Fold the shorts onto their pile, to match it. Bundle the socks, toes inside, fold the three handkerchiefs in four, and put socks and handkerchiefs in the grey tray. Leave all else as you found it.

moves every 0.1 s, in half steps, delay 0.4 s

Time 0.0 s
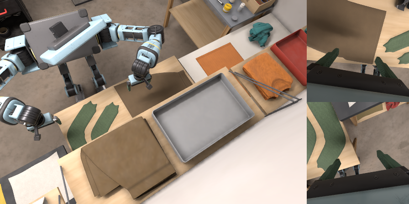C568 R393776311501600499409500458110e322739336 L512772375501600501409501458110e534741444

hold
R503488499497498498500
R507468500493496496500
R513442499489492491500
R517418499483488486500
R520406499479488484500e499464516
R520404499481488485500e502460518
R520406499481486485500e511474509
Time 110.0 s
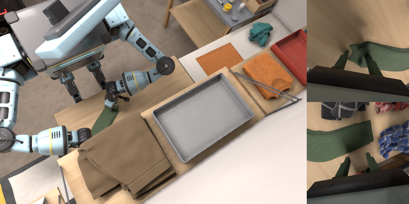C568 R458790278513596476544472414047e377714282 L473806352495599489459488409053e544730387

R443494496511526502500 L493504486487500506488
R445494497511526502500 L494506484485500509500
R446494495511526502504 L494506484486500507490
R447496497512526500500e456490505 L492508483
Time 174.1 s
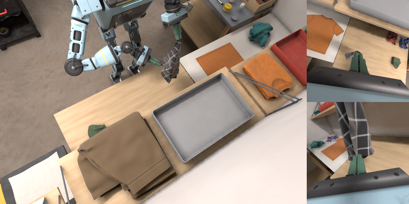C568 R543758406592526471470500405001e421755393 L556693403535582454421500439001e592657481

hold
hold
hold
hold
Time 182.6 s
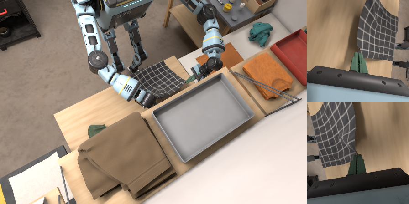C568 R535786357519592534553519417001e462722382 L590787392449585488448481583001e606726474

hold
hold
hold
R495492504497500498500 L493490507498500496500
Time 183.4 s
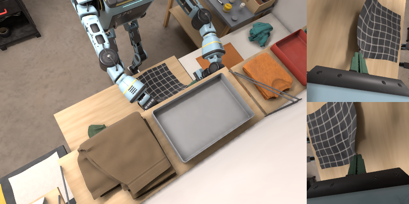C568 R538788352520593532553517417001e472723386 L593788387450586486447483583001e600727467

R468476534483500496500 L465472539488502485500e542468553
R463482538482500495500 L462480547488502485500e535474552
R463490542483500493500 L458486549488500485500e529480550
R465494546483500493500 L459490548487500487500e524480544
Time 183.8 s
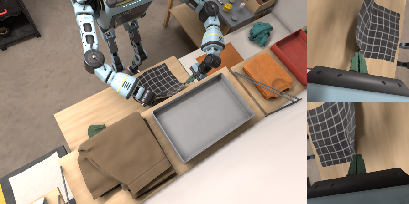C568 R533782356523595522553507416001e455718379 L588782392458589481446493584001e610723478

R464496548483498493500 L460494550489500488500
R465496546483498493500 L463494550488500485500
R465498546484500495500 L463498550488500485500
R465504546484502495500 L463506550487500487500
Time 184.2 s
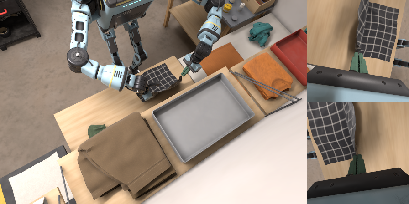C568 R525779364527596508553493415001e438712377 L580778402469591472446508584001e618717489

R466514545483500493500 L465516549487500487500
R469524544483500493500 L470526545489500488500
R470532542484500495500 L470534542488500490500
R472538539484500495500e475520505 L472540539488498490500
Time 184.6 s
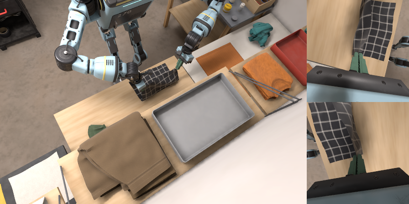C568 R517778374532595496552479417001e425710378 L571777413479591463447522582001e622714497

R474540536484502492500e481524507 L475544539488498490500
R476542532486502493500 L477546535489500488500
R479544529484502495500 L476550532489500488500e492544502
R481550526484502495500 L480554527488498490500e490548501
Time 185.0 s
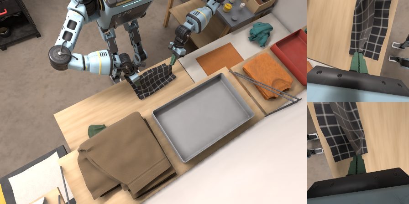C568 R510784384536592484551466421001e417713379 L564783423487588454450534579001e623717502

R483552522486500496500 L484556525489498491500
R489544517488500497500 L488548518491498492500
R492534512491502496500 L492536512493498493500
R496520507 L496522507
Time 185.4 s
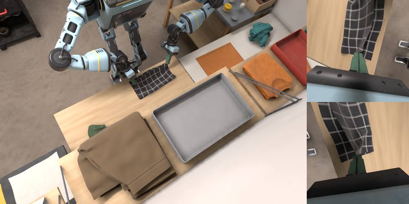C568 R505794391540587472547454425001e414720381 L559794431495584446453546575001e622727504

L498510503
hold
hold
R492502505 L503500502503500499500
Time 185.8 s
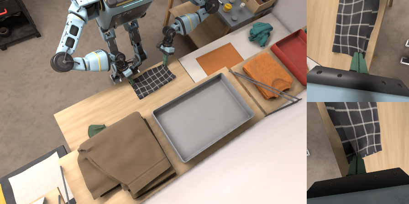C568 R502803394542584465545447428001e414729382 L557803434501581441454553572001e620737505

R485504509504500505513 L505502503507498500513
R486506510513502513500 L501506506519494500500
R493506507520504520509 L497508505531492501514
R497508505522502524500e533474486 L496510507536494504500
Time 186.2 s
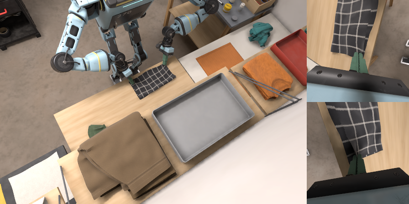C568 R502803394543584465545447428001e414730383 L557804434501581441454553572001e619738505

R497510505524502525506e536474485 L497510505537496505506
R496508507524504525500e535478487 L498508506537496505500
R496506507524502525500 L496508507537496505500
R498504503524502525500 L498504503537498505500
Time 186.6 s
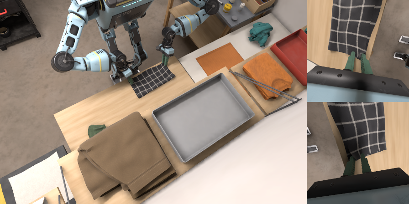C568 R500804396532591474549460422018e415728382 L557804435503589455451540577018e619735500

R500500500524502525500 L500502500536498507500
R501498498524500525500 L499498497534500506500
R500498500521500523500 L497498501533500505500
R495498508512500515500 L495498508519500503500e488492478
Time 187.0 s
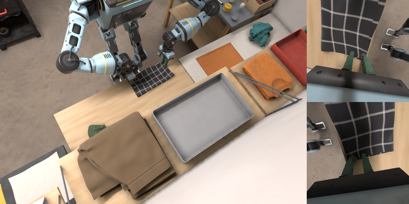C568 R499805397514599490553484417024e423722379 L556806437500598481447516584024e616731492

R489498517 L489498517
R486498525 L486500522
R485500526 L485502526
R485500523 L486500525
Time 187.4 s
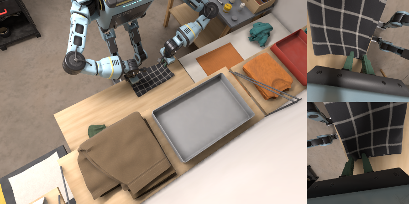C568 R499805397496600506553507416024e431721378 L556805437495600506447492584024e613729484

R485498523 L485496523
R488486518 L488484518
R493470510e495476497 L495470511
R500452500e495468497 L500452500
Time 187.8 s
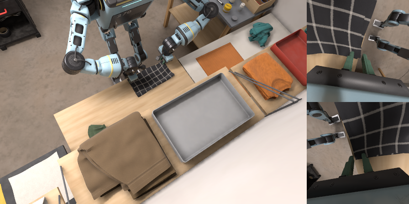C568 R496804402495600507553508416024e430721378 L553805441495600507447492584024e613729484

R503444495e492470497 L502446497503500499500
R503464495 L503464495
R500490500502500501500 L501488498
hold
